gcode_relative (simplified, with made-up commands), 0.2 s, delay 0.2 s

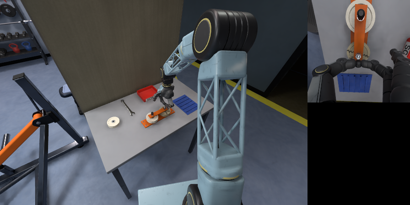R 702 0 100, 0 0 -100, 90 43 0, 10, tips 0 -19 156, 30 97 176, 0 15 159, -30 97 176. Camera 22 191 789, 72 -11 -69, -15 -99 0

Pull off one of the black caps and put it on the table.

G91 G1 X0.1 Y0.0 Z0.4 A0.0 B0.0 C0.0 S0.0
